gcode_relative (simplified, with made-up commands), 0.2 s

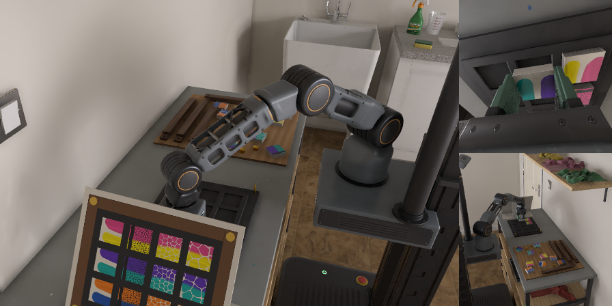R 476 418 52, 0 0 -100, 100 1 0, 51. Base. Camera 221 1071 737, 19 -82 -54, -97 -25 4

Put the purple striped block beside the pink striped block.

G91 G1 X0.1 Y1.1 Z-0.1 A0.0 B0.0 C0.0 S40.9
